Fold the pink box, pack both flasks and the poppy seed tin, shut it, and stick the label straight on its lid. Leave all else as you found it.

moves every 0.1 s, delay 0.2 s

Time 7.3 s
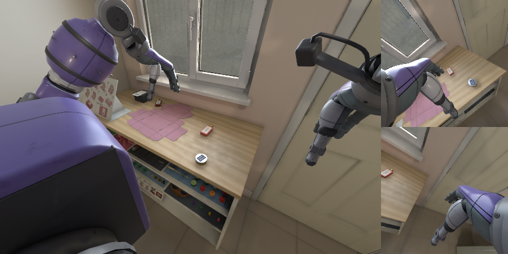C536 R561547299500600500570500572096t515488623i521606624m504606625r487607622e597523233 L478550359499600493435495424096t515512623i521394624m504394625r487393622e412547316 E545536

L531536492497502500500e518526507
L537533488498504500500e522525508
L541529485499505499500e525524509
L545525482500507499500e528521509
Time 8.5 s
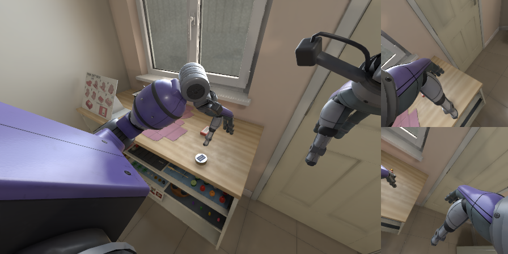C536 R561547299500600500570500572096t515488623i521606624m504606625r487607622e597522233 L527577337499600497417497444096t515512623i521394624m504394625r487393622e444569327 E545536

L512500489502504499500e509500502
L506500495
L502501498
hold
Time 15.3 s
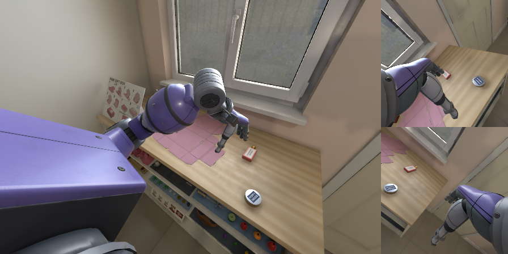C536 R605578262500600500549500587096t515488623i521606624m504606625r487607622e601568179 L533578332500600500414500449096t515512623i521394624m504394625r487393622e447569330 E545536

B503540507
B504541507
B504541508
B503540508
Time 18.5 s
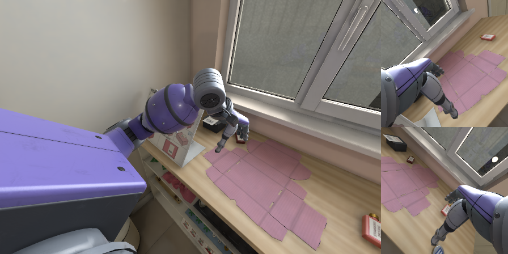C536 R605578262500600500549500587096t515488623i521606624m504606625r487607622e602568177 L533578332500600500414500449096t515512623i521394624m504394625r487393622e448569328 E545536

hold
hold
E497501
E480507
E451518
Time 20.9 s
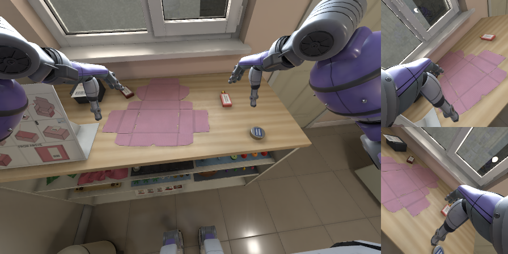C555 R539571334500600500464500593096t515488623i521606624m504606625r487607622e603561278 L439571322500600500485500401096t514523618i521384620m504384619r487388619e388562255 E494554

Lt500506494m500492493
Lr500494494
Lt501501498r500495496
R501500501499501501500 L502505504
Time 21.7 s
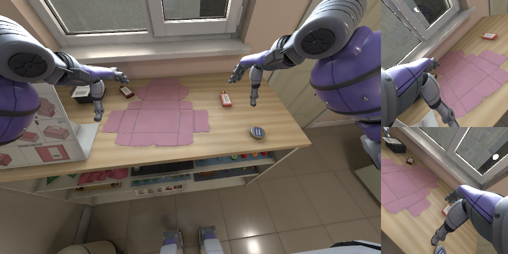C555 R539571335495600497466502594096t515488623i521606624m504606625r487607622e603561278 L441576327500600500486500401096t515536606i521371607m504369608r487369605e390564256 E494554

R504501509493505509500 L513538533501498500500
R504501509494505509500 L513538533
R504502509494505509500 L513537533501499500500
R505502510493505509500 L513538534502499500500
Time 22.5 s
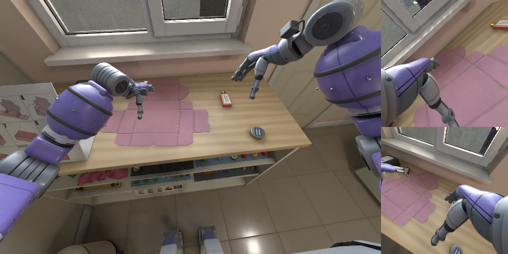C555 R542572343466591478479515597096t515488623i521606624m504606625r487607622e602564278 L453610357501600500490500400096t515536606i521371607m504369608r487369605e412577270 E494554

R504502509493505509500 L513539532
R504502509494505509500 L511536528
R505502509494505509500 L507528518
R505502509493505509500 L503520508502499501500
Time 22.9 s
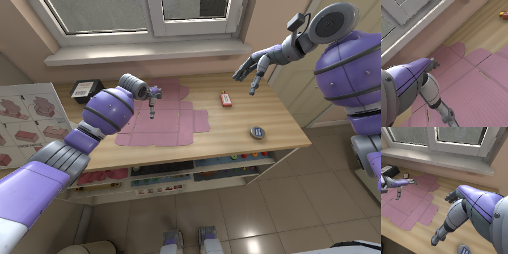C555 R543573346452583472483522596096t515488623i521606624m504606625r487607622e600565278 L458626370501600500492500400096t515536606i521371607m504369608r487369605e425578277 E494554

R504502508493505509500 L500516503
R503503508494505509500 L500517501
R504503509494505509500 L500517500
R503505510493505509500 L502516497m500501501
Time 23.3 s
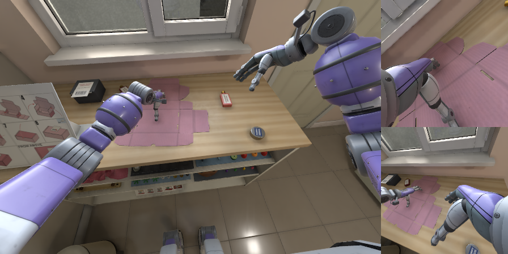C555 R545573350439573468487530595096t515488623i521606624m504606625r487607622e599566279 L458634373500600502492502400096t515537605i521371607m504369607r487369605e430580278 E494554

R496514516490508512500 L510515491499499500500t500499502
R490521522488511514500 L517515485499497500500m501502502
R488524524488512515500 L522515481499497499500t505499502m502504503e502514489
R489522523489512515500 L523515479499497499500t509499503m503505504
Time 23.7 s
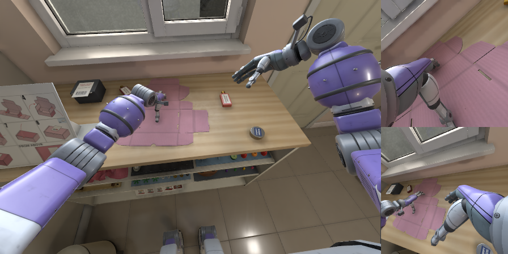C555 R543578357424556467491541591096t515488623i521606624m504606625r487607622e594570282 L462635372500600502494502400096t508537605i520370606m502366606r487369605e431581277 E494554

R489522523489512515500 L524515478500497500500t512499503i502501501
R488522524488512515500 L525515478500496500500t514499503m503507505
R489522524489511515500 L523515480500496499500t515499503i502501501m503508505
R489522524489512515500 L523515479500496499500t517499502i502501501m502509505
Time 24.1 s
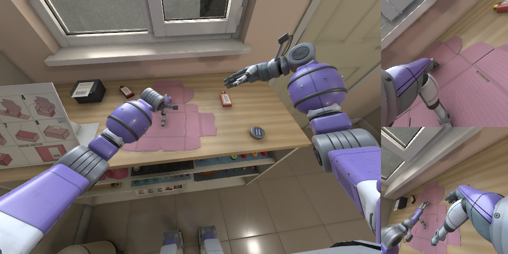C554 R537587366409531474495556583096t515488623i521606624m504606625r487607622e585574285 L471635365499600502498502400096t506536605i520370606m503366606r487369605e433585275 E494554

R490522524489512515500 L523515479500496500500t517499502m502509505
R490522524488512515500 L524515478500495500500t517498502m501510506
R490523525488512515500 L524515478499494499500t517498503i501501501
R492520522490511513500 L520515481499494500500m501510506
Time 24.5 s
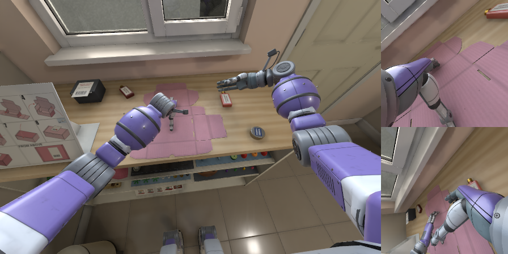C554 R532596377401505487494568573096t515488623i521606624m504606625r487607622e575576290 L479635358500600502503502400096t513537605i522370607m505367606r487369605e436588271 E494554

R495512512494506507500 L513515487t513497503m501510507
L506515491m500511507
R501500502 Li500501501
Lm501512507
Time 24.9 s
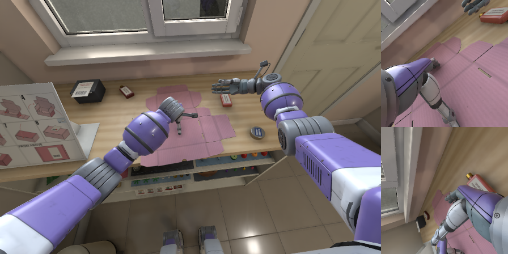C555 R529601382400492496492574566096t515488623i521606624m504606625r487607622e569574294 L484634355500600502507502400096t517537605i522370607m504367607r487369605e439590270 E494554

Lt509496502m501512507
Lm501513507
Li500501500
R501501502 Lt508496502
Lt507497502m501514507
Lt506497502
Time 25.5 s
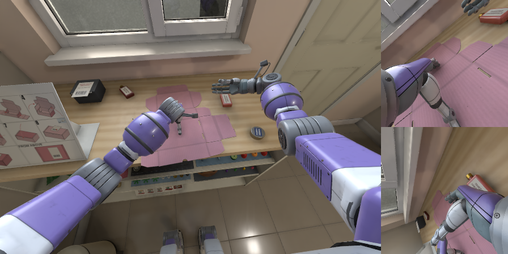C555 R529601383400493496492574566096t515488623i521606624m504606625r487607622e569573294 L484634355500600502507502400096t518537605i521370607m504367607r487369605e439590270 E494554

R501500501 Lm501515507
Lt505497502m501515508
Li500499500
Lt505497502m501516508 B494500500
Lt505497502 B480500500
Lt504497502m501517508 B465499500
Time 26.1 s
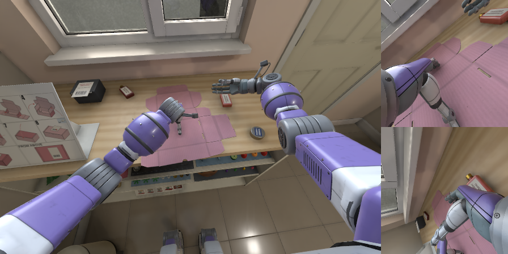C555 R530601383400493496492574566096t515488623i521606624m504606625r487607622e569573294 L484634355500600503507503400096t517537605i521370607m504368607r487369605e439590269 E494554

L501515488499499500500i500501500 B454499501
Lt501497501m500517508 B451499501
Lt499498501 B457500501
L498517495 B471500500
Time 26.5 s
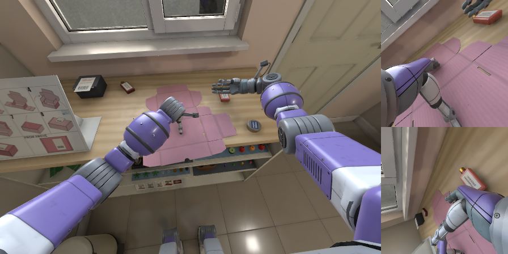C555 R530601383400493496492574566096t515488623i521606624m504606625r487607622e569573292 L485634355500600503507503400096t520536606i521370607m505370608r487369605e440590267 E494554

Lt498500500 B487500500
hold
Lt497500499m501512505
hold
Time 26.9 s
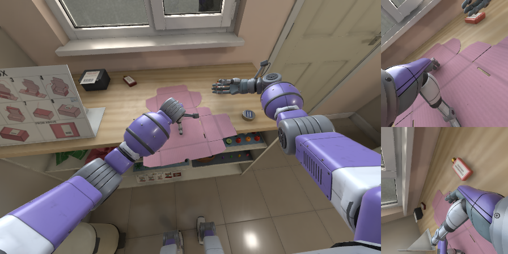C554 R530600383400493497492574567096t515488623i521606624m504606625r487607622e569573296 L485634355500600503508503400096t518535606i521371607m504372609r487369605e440591271 E494554

Lt497498501m501508506
Lt497498501m501507506
Lt497498501m501506505
Lt497498501m501505505
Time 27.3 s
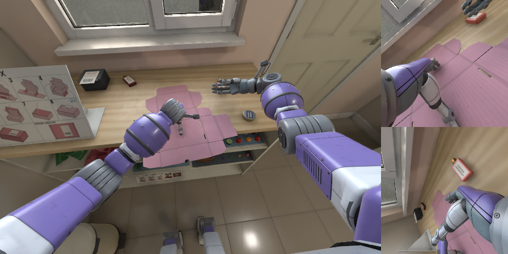C554 R530601383400493496492574567096t515488623i521606624m504606625r487607622e569573295 L485634355500600505508505400096t516538605i521371607m504374609r487369605e440591269 E494554

Lt497498501m502504505
Lm502503504
L500501502500501500500t496498501
L504501505500507500500m502502503
L507502507499513500500m501500501
L504503504499510500500m500497499
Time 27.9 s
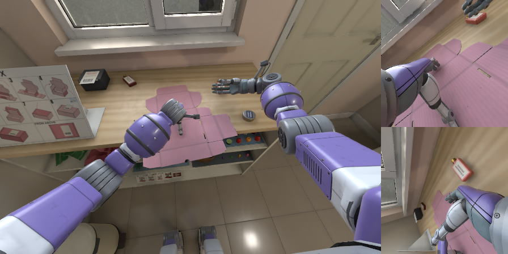C554 R530601383400493496492574566096t515488623i521606624m504606625r487607622e569573295 L486634354500600505509505401096t515537605i521371607m504374611r487369605e440591269 E494554

Lt499498501m500497498
Lt500498501m500497498
Lm500497497
L501502500500502499500
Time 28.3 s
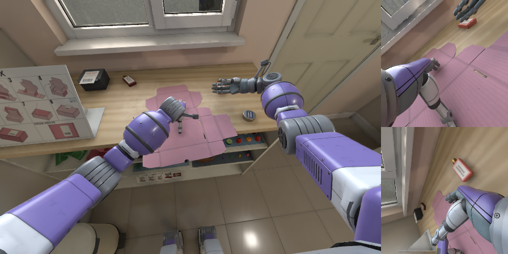C555 R530600383400493496492574567096t515488623i521606624m504606625r487607622e569573294 L488634356500600505497505400096t513537605i521371607m505373611r487369605e439590270 E494554

L504502502500507499500t501499501
L507502504500512500500
L505502503500509500500
Lt501499501
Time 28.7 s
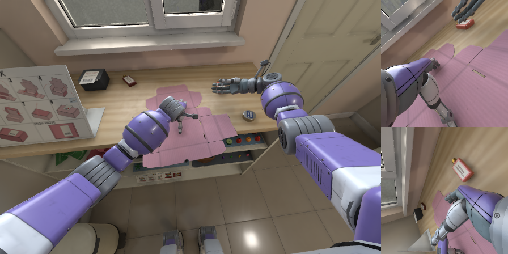C555 R530600383400493496492574567096t515488623i521606624m504606625r487607622e569573294 L489634356501600504492504400096t513537605i521371607m505370608r487369605e439589271 E494554

hold
L500502500501500500500
hold
hold
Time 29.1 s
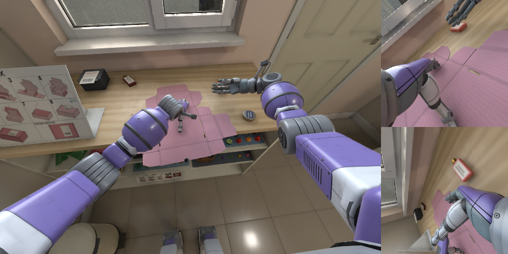C555 R530601383400493496492574567096t515488623i521606624m504606625r487607622e569573294 L490634357501600504484504401096t515537605i521371607m505370608r487369605e438588272 E494554

L505502499500507500500
L509502498500512500500t501498501
L506502498501509500500
hold
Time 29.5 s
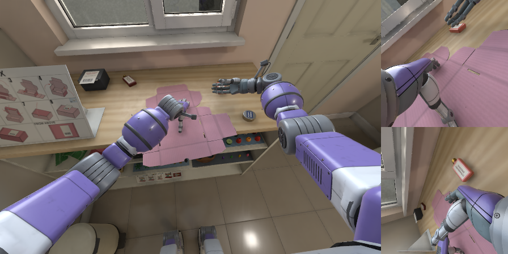C555 R530601383400493496492574566096t515488623i521606624m504606625r487607622e569573294 L491634357501600504478504403096t515537605i521371607m505370608r487369605e438587273 E494554

hold
L500502500500500499500
hold
hold
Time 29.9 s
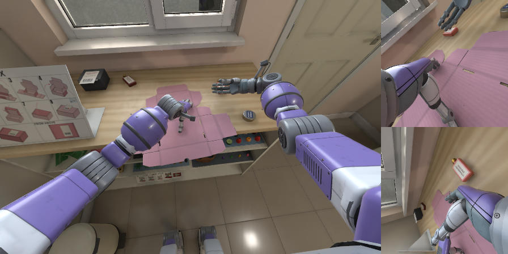C555 R530601383400493496492574566096t515488623i521606624m504606625r487607622e569573294 L492634357501600504472504404096t515537605i521371607m505370608r487369605e437587273 E494554

L500506500
L501510500501501500500t500499500
L504510498501506500500
L506510496501510500500
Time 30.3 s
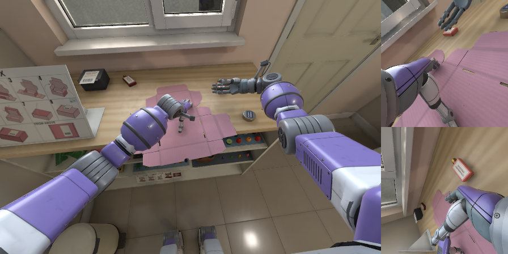C555 R530601383400493496492574567096t515488623i521606624m504606625r487607622e569573294 L493634357502600503472504404096t515537605i521371607m504370608r487369605e438587273 E494554

L504510496501507500500m500501501
Lt501499501
L500510498502501499500
Lm502503502
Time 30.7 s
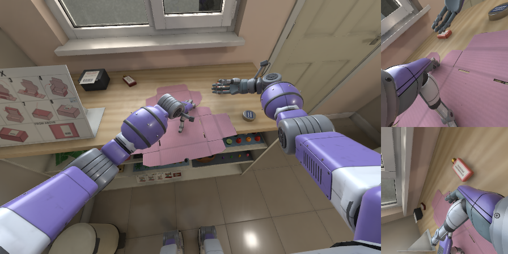C555 R530601383400493496492574566096t515488623i521606624m504606625r487607622e569573295 L494634356501600502463503407096t514537604i521370607m502368607r487369605e437586274 E494554

Lt502498501
hold
L500512498500500500500m503504502
L500514498498501501500
L502515497498503501500m503505503
L504515496499506501500m503505504
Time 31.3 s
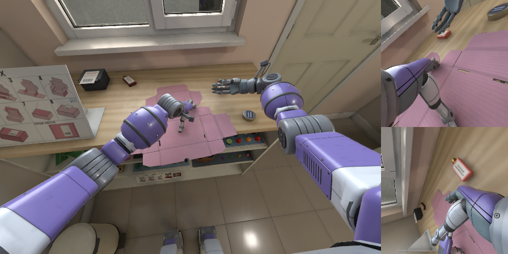C554 R530601383400493496492574566096t515488623i521606624m504606625r487607622e569573295 L495635356501600502463502407096t515537605i521370607m503368606r487369605e438586275 E494554

L505514495498508501500m505506505
L505514495498507500500i501500501m505507506
L504514495499505500500
Lt500498502m506509507
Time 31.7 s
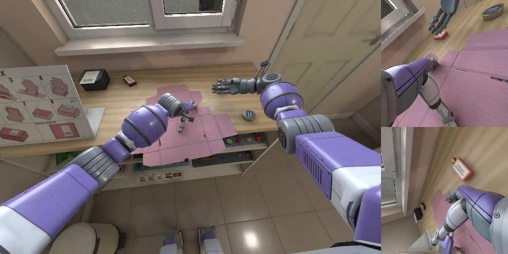C554 R530601383400493496492574566096t515488623i521606624m504606625r487607622e569573295 L496635356500600502456502410096t516538604i520370606m502367605r487369605e438585276 E494554

Li502501501
Li502502501m507510507
L501515496498503500500m507511507
L499515494498505500500t499497502m508512507
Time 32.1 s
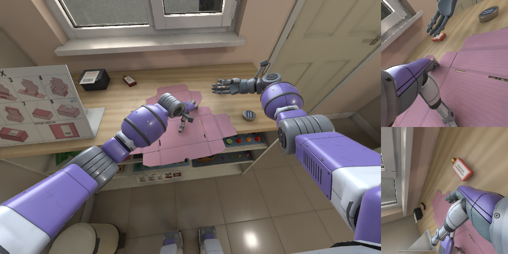C554 R530601383400493496492574566096t515488623i521606624m504606625r487607622e569573295 L496635356501600502455502411096t516538604i521370607m502366606r487369605e438585276 E494554

L496515493498507501500
L494515491498508501500m509513507
L493515491498508501500t496497502m509514507
L493515492498507501500t495497502m509515508
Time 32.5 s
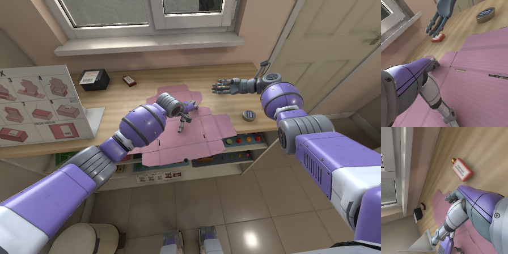C555 R530601383400493496492574566096t515488623i521606624m504606625r487607622e569573294 L495635355501600502451502413096t518538605i522370607m502366606r487369605e436585275 E494554

Lt493498501m505515507
hold
Lt492498501i499500500m503515507
L495515494t494496504i499502502m500512507r500503503
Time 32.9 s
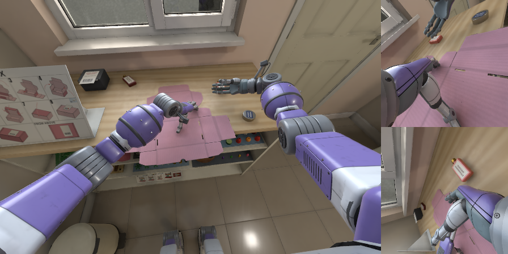C555 R530601383400493496492574566096t515488623i521606624m504606625r487607622e569573295 L494634355501600502447503415096t519537605i522371607m507368607r487369605e434584275 E494554

L495512494t496490509i499508507m498512509r500508507
L495508495t498487511i500512510m497514511r500512510
L495503496i500513510m498515511r500513509
L496499496t497488509i500516511m498518511r500513509e493497501
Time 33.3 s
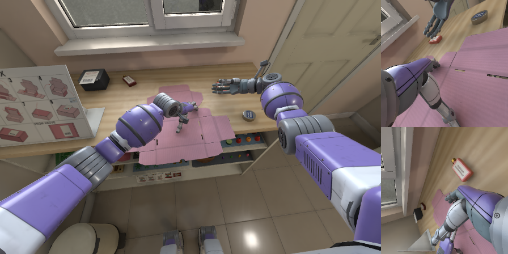C555 R530601383400493496492574566096t515488623i521606624m504606625r487607622e569573294 L494634354501600502446502416096t518535608i521373611m506368610r487376611e434584275 E494554

L496493494498499501500i500518510m499519510r500514508e493496500
L498487490498496501500t498491505i500513507m499518509r500511506e494499498
L500488482498490500500t499494503i500510504m500515506
L502492474499484500500t500495503i500504502m500506503r500503501
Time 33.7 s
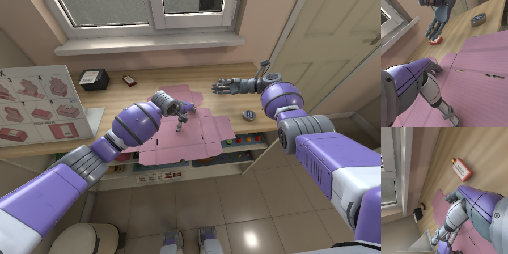C555 R530600383400493496492574567096t515488623i521606624m504606625r487607622e569573294 L494629351500600501448501415096t515523617i521391623m504388622r487392621e431584274 E494554

L502495469500482500500t500494503m500503501
L502497468500482500500t500492504
L501497468500482500500t500492503i500504501m500503500
L501497468500482500500t500483503i500512503m500507501
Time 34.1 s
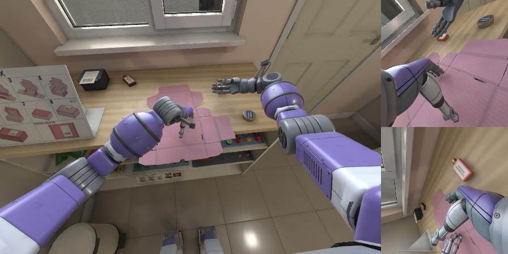C555 R530600383400493496492574567096t515488623i521606624m504606625r487607622e569573294 L494626339501600501471501404096t515516621i521395624m504394625r487395622e430590266 E494554

L501499466500481500500t500499501i500499500m500500501
L501501467500482501500t500503500m500498500
L501505478500489501500
L501511491
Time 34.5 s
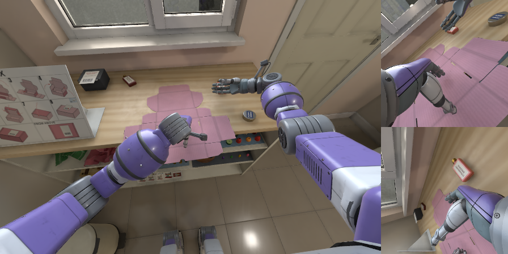C555 R530601383400493496492574567096t515488623i521606624m504606625r487607622e569573294 L494625325501600502498502400096t515510624i521397625m504396626r487395622e433597257 E494554

L501514498499499500500
R499502500 L500513499501499500500e498501497
R496505500 L500510498507500501500
R493509500500499500500 L500510497513500502500
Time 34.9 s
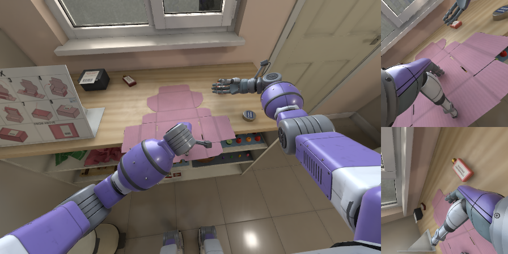C555 R530601383400493496492574566096t515488623i521606624m504606625r487607622e569573294 L495629323500600502503502400096t515511623i521397625m504395625r487395622e434598255 E494554

R491511501500498500500 L500510496516500503500
R490511502 L500511497517501503500
R490512502500499500500 L500511497517501502500m500499501
R491511501 L500511497515500502500
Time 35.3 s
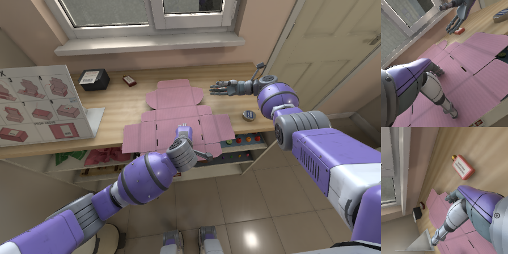C555 R526605383400493495491574567096t515488623i521606624m504606625r487607622e566570297 L495632323497596526502526404096t515512623i521397625m504396625r487395622e432600248 E494554

R495506501500499500500 L500508499509500502500t501499501
hold
L499505501
R500502500499500499500
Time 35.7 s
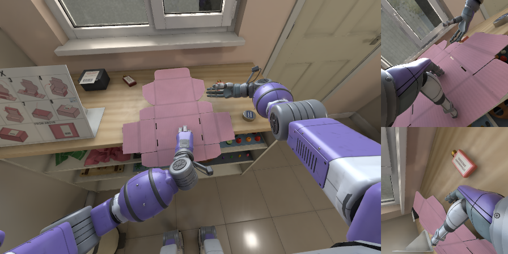C555 R524607383401492493490574567096t515488623i521606624m504606625r487607622e562565301 L495633322494591541501541409096t515511623i521397625m504395625r487395622e431602243 E494554

hold
Lt501500500
R499500501 L499504501499500500500
R490501499 Lm501501500
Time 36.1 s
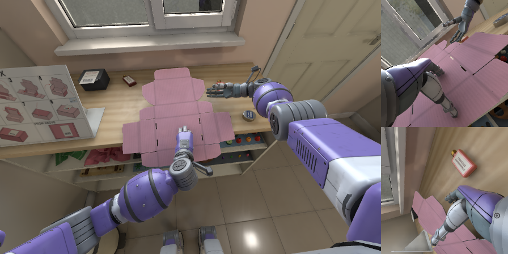C555 R524608383400493493491575566096t515488623i521606624m504606625r487607622e563566301 L495633322495591541501541409096t515510623i521397625m504394625r487395622e431602243 E494554

R479501497 Lt502500500
R473502495 Lt503501500
R473501495500501500500 Lt502501500
R474501495 L500504501m500502501
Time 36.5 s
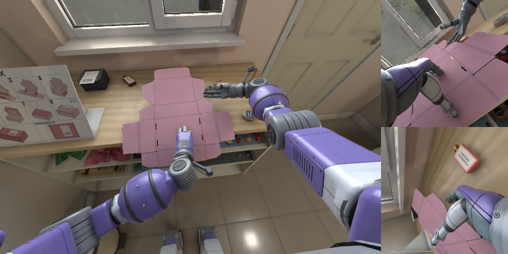C555 R516608382400493493491575566096t515488623i521606624m504606625r487607622e561575296 L495633322495591541501541409096t515511623i521397625m504394625r487395622e431602243 E494554

R475500495500501501500 L500504502498501500500
R486498494502502502500 L498501502491501499500e498496510
R495496493504502504500 L497499503484501498500t501500500
R501494492504503505500 L497499503480501498500
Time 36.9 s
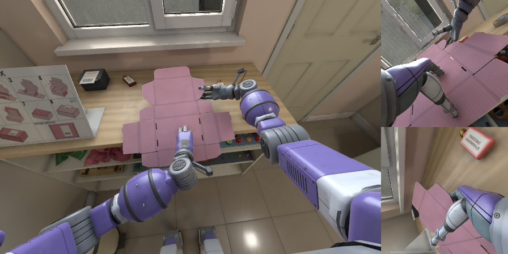C555 R507607379400492495491574567096t515488623i521606624m504606625r487607622e559582290 L495633322496593538501538407096t516511623i521397625m504394625r487395622e430601244 E494554

R501493491504503505500 L498500503479500498500t499500500
R501493491504503504500 L498502504479500498500m499502502
R502494491505502504500 L498505503479500499500
R503491485509500504500i500498501 L498507502485500499500t499500500
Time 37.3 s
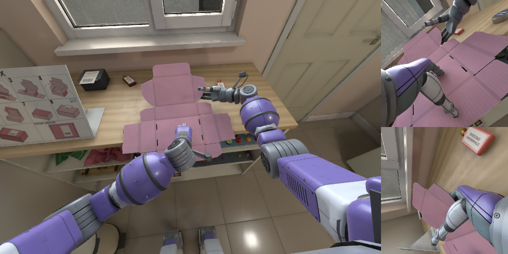C555 R507604376401486499489569572096t515488623i521607624m504606625r487607622e561588283 L495630323499599513501513401096t516511623i521397625m505395624r487395622e432599252 E494554

R504488479513497503500
R504489474516494502500
R505491473517492501500
R505495476516491499500i501498501
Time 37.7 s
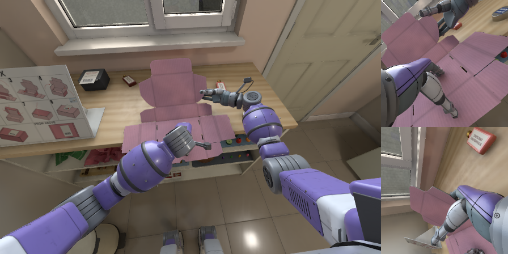C555 R509600366402482492484555582096t515488623i521606624m504607625r488607622e563594275 L495630323500600505502505400096t515511623i521397625m504395625r487395622e433598254 E494554

R505498479515490498500
R505501481515489498500
R505502482514488498500m499499500
R505503484513488497500m499498500r500498501 Lm499502502
